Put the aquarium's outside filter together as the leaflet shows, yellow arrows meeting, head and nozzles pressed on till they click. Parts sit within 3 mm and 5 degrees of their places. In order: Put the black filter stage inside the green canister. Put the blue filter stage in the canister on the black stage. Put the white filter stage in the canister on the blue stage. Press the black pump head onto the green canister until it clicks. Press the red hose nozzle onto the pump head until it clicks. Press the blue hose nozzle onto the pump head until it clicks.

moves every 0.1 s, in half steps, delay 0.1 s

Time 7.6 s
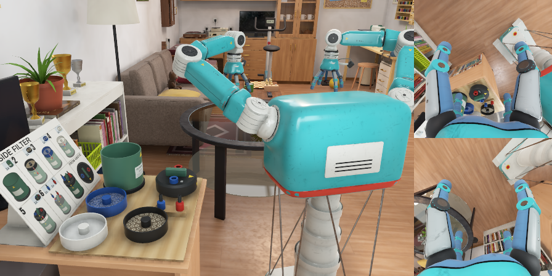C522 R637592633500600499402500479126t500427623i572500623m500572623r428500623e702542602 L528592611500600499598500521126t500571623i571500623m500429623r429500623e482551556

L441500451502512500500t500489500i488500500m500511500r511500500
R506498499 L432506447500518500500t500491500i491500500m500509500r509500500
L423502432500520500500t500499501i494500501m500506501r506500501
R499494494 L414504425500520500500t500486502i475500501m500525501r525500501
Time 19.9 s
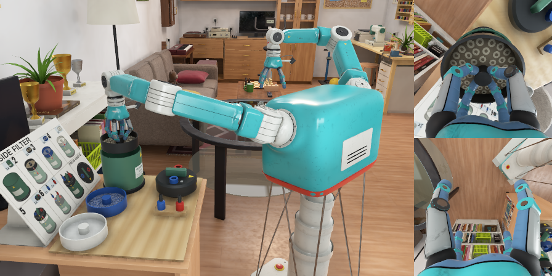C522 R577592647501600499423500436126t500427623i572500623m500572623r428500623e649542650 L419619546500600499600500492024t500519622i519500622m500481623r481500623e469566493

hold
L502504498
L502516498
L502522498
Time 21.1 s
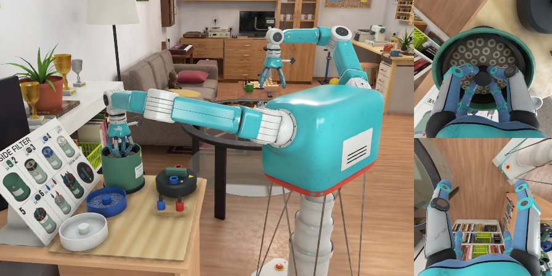C522 R577592647501600499423500436126t500427623i572500623m500572623r428500623e649542650 L419636546500600499600500492024t500519622i519500622m500481623r481500623e468572492

hold
L502512498
L500530498
L500548498e497516505
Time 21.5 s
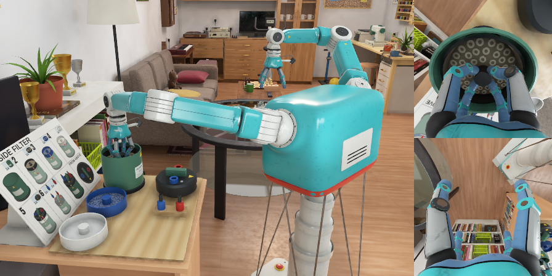C522 R577592647501600499423500436126t500427623i572500623m500572623r428500623e649542650 L419640545500600500600500492024t500519622i519500622m500481623r481500623e468573492

L500558498e495518509
L502558500
L502550498
L500532498
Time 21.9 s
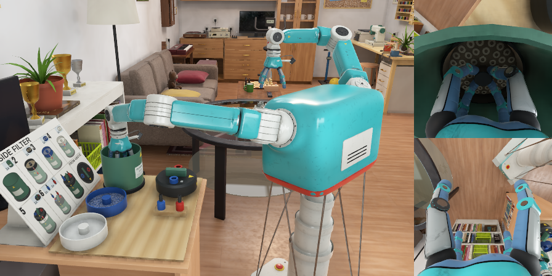C522 R577592647501600499423500436126t500427623i572500623m500572623r428500623e649542650 L419653545500600499600500492024t500519622i519500622m500481623r481500623e467578494

L500516500
L502504500
hold
hold
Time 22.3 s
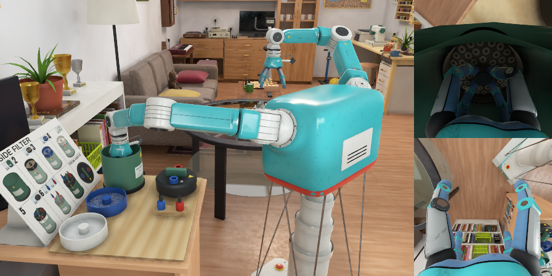C522 R577592647501600499423500436126t500427623i572500623m500572623r428500623e649542650 L419656545500600500600500492024t500519622i519500622m500481622r481500623e466579494

L500496498t500474484i466500475m499535474r537500473
Lt500490496i486500494m499514494r515500494
Lt500501500i501500500m500499500r499500500
Lt500502500i502500500m500498500r498500500
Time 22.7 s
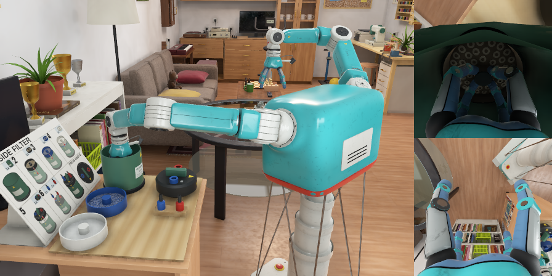C522 R577592647501600499423500436126t500427623i572500623m500572623r428500623e649542650 L419656545500600500600500492027t500520623i520500623m500480623r479500624e466579495

Lt500503499i503500499m500497499r498500499
L502496498t500503499i503500499m500497499r497500499
Lt500506500i506500500m500494500r494500500
Lt500504501r495500500
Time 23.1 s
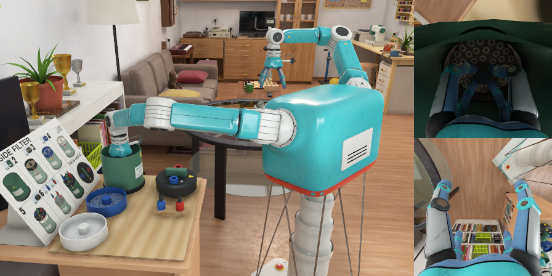C522 R577592647501600499423500436126t500427623i572500623m500572623r428500623e649542650 L419655545500600500600500492035t500525623i524500622m500476622r476500623e466579494

hold
Lt500501500
L502494500
L502480500
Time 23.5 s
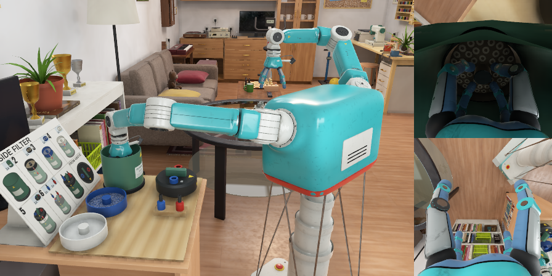C522 R577592647501600499423500436126t500427623i572500623m500572623r428500623e649542650 L419655545500600500600500492041t500527623i527500623m500473623r473500623e466579494

L500462498
L500436498
L502414498
L502400498
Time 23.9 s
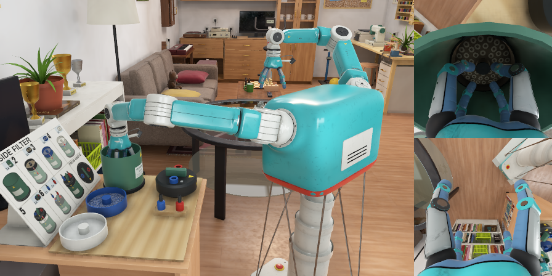C522 R577592647501600499423500436126t500427623i572500623m500572623r428500623e649542650 L419643545500600500600500492041t500528623i528500623m500472623r473500623e467574493

L504396499500498500500
L502394498500484500500
L501396496500470500500e511458506
L500400486500460500500
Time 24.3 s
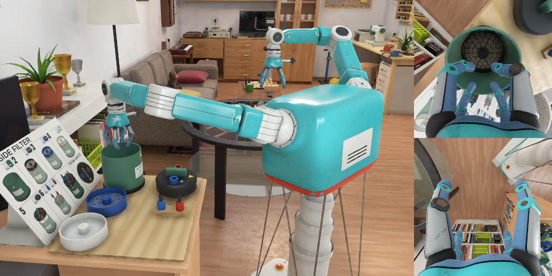C522 R577592647501600499423500436126t500427623i572500623m500572623r428500623e649542650 L419620545500600500600500503041t500528623i528500623m500472623r473500623e469566492

L495404472500456500500
L490426455500456498500
L486450443500456500500
L482480432500456500500
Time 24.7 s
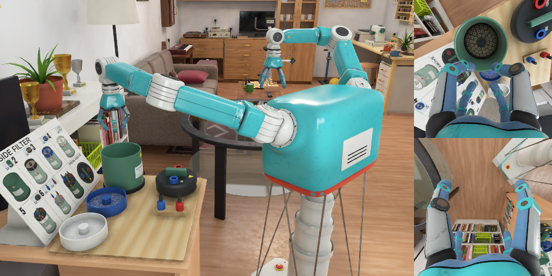C522 R577592647501600499423500436126t500427623i572500623m500572623r428500623e649542650 L417604536500600500593500536041t500528623i528500623m500472623r473500623e471561489

L481510426500454500500
L481542424500450500500
L484564430500446500500
L486578443500444500500
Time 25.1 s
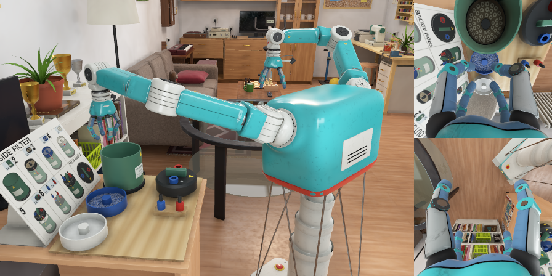C522 R577592647501600499423500436126t500427623i572500623m500572623r428500623e649542650 L413612521500600500573500568041t500528623i528500623m500472623r473500623e472564479

L488586455500444500500
L492594467500446500500
L494596475500448500500
L497592482502454502500e495518497
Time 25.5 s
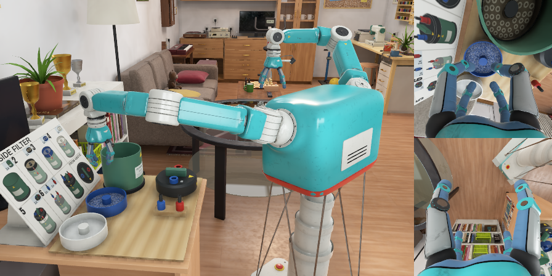C522 R577592647501600499423500436126t500427623i572500623m500572623r428500623e649542650 L411633513501600499540500592041t500528623i528500623m500472623r473500623e472570475

L498584490500460502500
L499562496500472500500
L499540496500482500500
L500518498
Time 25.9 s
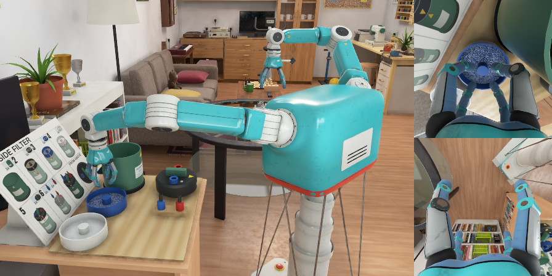C522 R577592647501600499423500436126t500427623i572500623m500572623r428500623e649542650 L410648511500600499517500598041t500528623i528500623m500472623r473500623e470573476

hold
L502496500
hold
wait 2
L506504489
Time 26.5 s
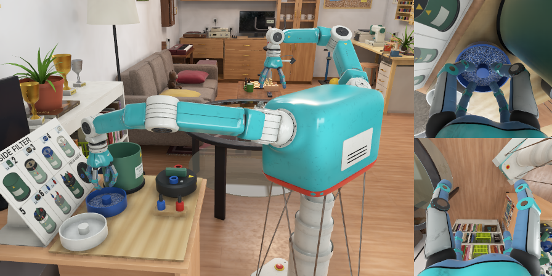C522 R577592647501600499423500436126t500427623i572500623m500572623r428500623e649542650 L410648511500600500517500599041t500528623i528500623m500472623r473500623e470573476

L513514480
L514526477
L511536482
L506536489
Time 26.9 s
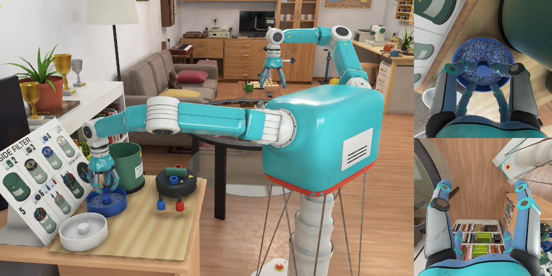C522 R578591647501600500423500436126t500427623i572500623m500572623r428500623e649542650 L413653508500600500517500599041t500528623i528500623m500472623r473500623e471574473

L503530495
L502524500
L500518500
L500510500
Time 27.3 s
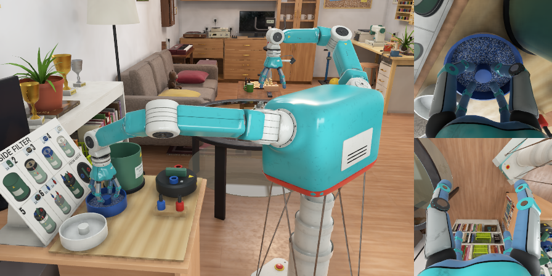C522 R577592647501600499423500436126t500427623i572500623m500572623r428500623e649542650 L413660507500600500517500599041t500528623i528500623m500472623r473500623e470577474

hold
hold
hold
Lt500495500i496500501m500504500r505500500
hold
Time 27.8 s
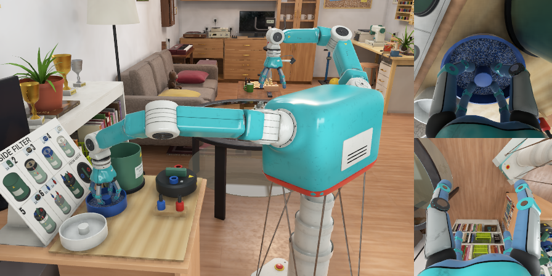C522 R577592647501600499423500436126t500427623i572500623m500572623r428500623e649542650 L413661507500600500517500599040t500527623i527500623m500473623r473500623e470577474

Lt500495500i496500500m500505500r505500500
Lt500495500i494500500m500505500r506500500
Lt500495500i494500500m500505500r505500500
Lt500495500m500505500r501500500
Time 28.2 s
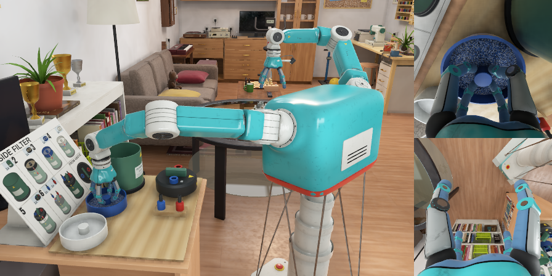C522 R577592647501600499423500436126t500427623i572500623m500572623r428500623e649542650 L413661507500600500517500599029t500521623i522500624m500478623r478500624e470577474

Lt500499499i499500499m500501499r502500499
Lt500486493i480500490m500520490r521500489
L502498498t500475484i465500476m500535476r537500475
Lt500475484i466500476r536500475
L502486498t500476485
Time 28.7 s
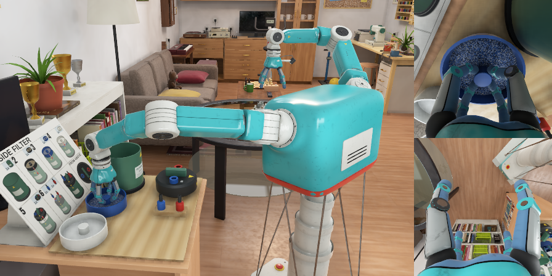C522 R577592647501600499423500436126t500427623i572500623m500572623r428500623e649542650 L413661507500600500517500599025t500519622i519500623m500480622r481500623e470577474

L502470500r534500476
L500446500i467500477
L502420500
L502402498t500474482i464500472m500537472r538500471
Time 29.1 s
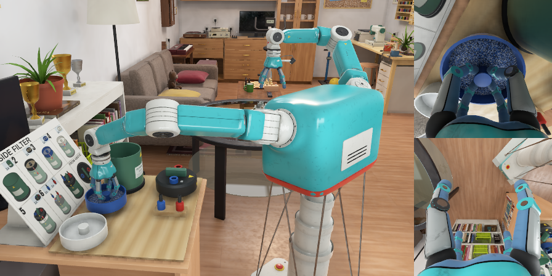C522 R577592647501600499423500436126t500427623i572500623m500572623r428500623e649542650 L413653507500600500517500599025t500519622i519500622m500480622r481500623e472573471

L502394498t500471480i461500468m500540468r540500467
L502394500t500469476i458500462m500542462r543500461
L502394500t500469477m500542463
L503402508r543500462e505474507
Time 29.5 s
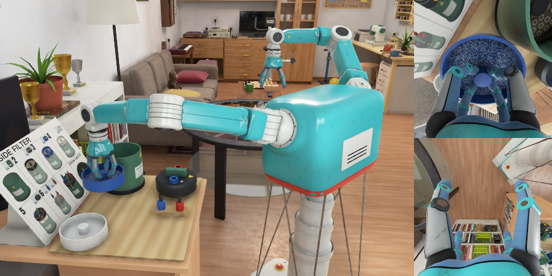C522 R577592647501600499423500436126t500427623i572500623m500572623r428500623e649542650 L413631507500600500517500599024t500518622i519500622m500480622r481500623e475568469

L506414521i459500463
L508436545
L512460569
L515484587
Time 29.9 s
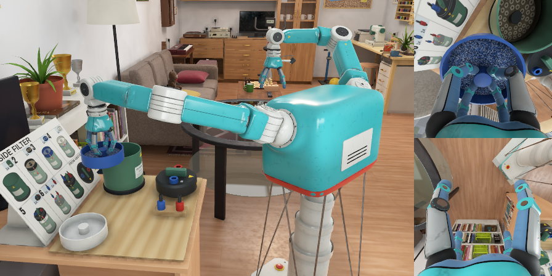C522 R578591647501600500423500436126t500427623i572500623m500572623r428500623e649542650 L414615514500600500517500599024t500518622i519500622m500480622r481500623e474564475

L516502597
L516516597
L516522593
L513520575
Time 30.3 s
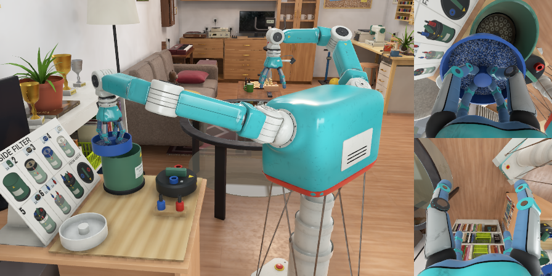C522 R577592647501600500423500436126t500427623i572500623m500572623r428500623e649542650 L418617535500600499517501599024t500518622i519500622m500480622r481500623e471564488

L511514553
L507506529
hold
hold
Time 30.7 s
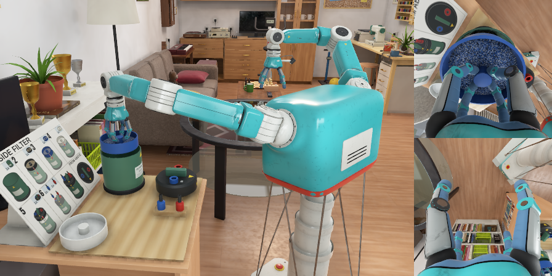C522 R577592647501600499423500436126t500427623i572500623m500572623r428500623e649542650 L419620546500600499517501599024t500518622i519500622m500480622r481500623e470565493

hold
hold
L502506500
L502518500
